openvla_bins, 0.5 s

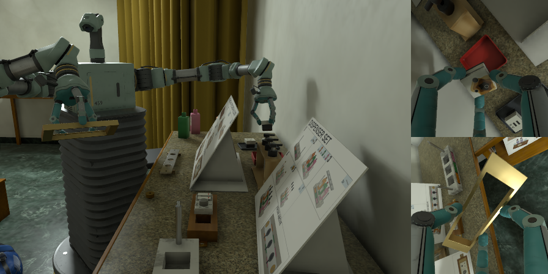R -327 -25 801, 34 89 -32, -48 45 75, 65, tips 0 -39 147, 32 27 149, -32 27 149. L 258 -64 1301, 2 99 -16, -97 5 23, 47, tips 0 27 146, 29 -17 146, -29 -17 146. Base. Camera 430, 1 -97 -25

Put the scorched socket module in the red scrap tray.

128 128 128 128 128 128 90 128 128 128 128 128 128 128 128 128 134 183 117 125 84 134 57 128 128 128 128 128 128 128 128 128 128 128 128
